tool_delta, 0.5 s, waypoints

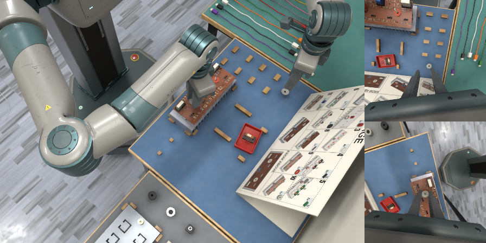R 37 824 426, 0 100 0, -43 0 90, 22. L 327 803 481, 0 100 1, 42 0 91, 35. Base. Camera 920, 0 92 40, 100 0 0

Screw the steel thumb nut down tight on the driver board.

R501500501501500575478 L500500500 B500500500
